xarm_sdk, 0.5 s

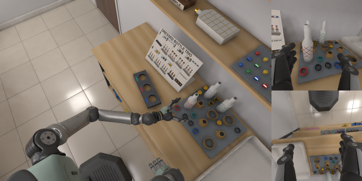R 458 -161 312, 0 0 -100, 0 100 0, 126, tips 0 -75 145, 23 74 147, 0 74 147, -23 74 147. L 793 71 165, 95 -23 -21, -23 -97 -1, 119, tips 0 69 145, 23 -67 147, 0 -67 147, -23 -67 147. Base. Camera 389 -69 1155, 21 38 -90, 85 -53 -3
right.set_servo_cartesian([457.7, -160.5, 311.9, 180.0, -0.1, 180.0])
right.set_gripper_position(850)
right.move_thumb(0.0, -75.3, 145.1)
right.move_index(23.0, 73.6, 146.7)
right.move_middle(0.0, 73.6, 146.7)
right.move_ring(-23.0, 73.6, 146.7)
left.set_servo_cartesian([792.8, 71.1, 164.6, -178.0, -77.9, -15.5])
left.set_gripper_position(799)
left.move_thumb(0.0, 69.3, 145.3)
left.move_index(23.0, -66.9, 146.9)
left.move_middle(0.0, -66.9, 146.9)
left.move_ring(-23.0, -66.9, 146.9)
base.move(0.0, 0.0, 0.0)

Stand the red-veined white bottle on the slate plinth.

right.set_servo_cartesian([457.9, -160.2, 311.8, 180.0, 0.0, 180.0])
left.set_servo_cartesian([831.0, 99.9, 127.8, -179.4, -70.2, -11.7])
left.set_gripper_position(576)
left.move_thumb(0.0, 54.8, 145.5)
left.move_index(23.0, -46.0, 146.9)
left.move_middle(0.0, -46.0, 146.9)
left.move_ring(-23.0, -46.0, 146.9)
